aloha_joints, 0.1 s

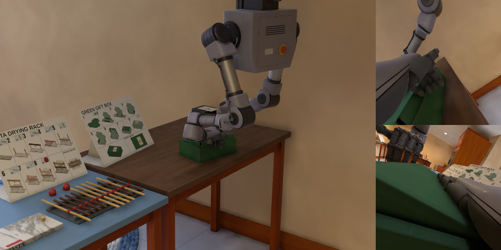R joints 7 -4 68 61 -86 -88, 352 -27 830, -20 48 -86, 17 88 45, 31, tips 57 104 74, 30 144 97, 5 155 100, -20 146 96, -44 122 85. L joints -30 -3 111 66 -79 -95, 205 46 879, 9 -49 -87, -14 86 -50, 0, tips 55 -104 74, 21 -55 125, 5 -55 126, -11 -55 122, -29 -52 110. Torso joints 624. Base. Camera -1565 1703 1707, 74 -61 -28, -64 -77 0
[-0.517, -0.048, 1.930, 1.145, -1.373, -1.665, 0.00, 0.055, -0.104, 0.074, 0.021, -0.055, 0.125, 0.005, -0.055, 0.126, -0.011, -0.055, 0.122, -0.029, -0.052, 0.110, 0.121, -0.075, 1.188, 1.072, -1.501, -1.536, 0.32, 0.057, 0.104, 0.074, 0.030, 0.144, 0.097, 0.005, 0.155, 0.100, -0.020, 0.146, 0.096, -0.044, 0.122, 0.085, 0.624, 0.000, 0.000, 0.000]

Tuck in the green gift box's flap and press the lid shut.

[-0.521, -0.045, 1.933, 1.148, -1.372, -1.665, 0.00, 0.055, -0.104, 0.075, 0.021, -0.056, 0.125, 0.005, -0.054, 0.126, -0.012, -0.055, 0.122, -0.029, -0.052, 0.110, 0.119, -0.080, 1.186, 1.052, -1.502, -1.535, 0.31, 0.057, 0.104, 0.075, 0.030, 0.143, 0.097, 0.005, 0.153, 0.102, -0.019, 0.137, 0.105, -0.044, 0.121, 0.086, 0.623, 0.000, 0.000, 0.000]
